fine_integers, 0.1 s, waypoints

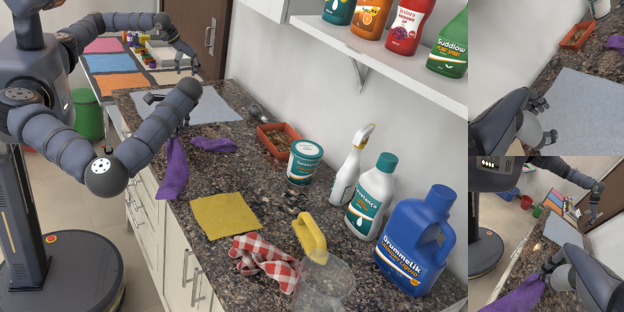R 457 -129 880, 1 0 -100, -22 98 0, 0, tips 14 43 124, 22 52 126, 1 49 126, -13 47 122, -28 49 110. L 517 397 866, 0 0 -100, -100 8 0, 45, tips 15 -17 124, 21 -76 125, 4 -77 125, -13 -77 122, -28 -78 109. Base. Camera 434 -1147 1509, 18 81 -56, 98 -13 12
45718,-12925,87999,-3437,31178,-26,0,1350,4303,12404,2194,5161,12608,150,4944,12648,-1270,4676,12196,-2791,4890,10956,51733,39667,86648,-21307,23074,56,4464,1535,-1689,12406,2083,-7638,12512,404,-7667,12508,-1261,-7665,12166,-2798,-7832,10918,0,0,0

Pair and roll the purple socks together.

45586,-9885,85553,-2582,31314,43,0,1981,7715,10517,1876,2993,11604,496,3757,12015,-1271,4677,12199,-2777,4970,10954,51725,39668,86654,-21283,23122,8,4444,1525,-1713,12404,2068,-7623,12548,402,-7677,12513,-1237,-7596,12236,-2845,-7752,10947,9,0,-1
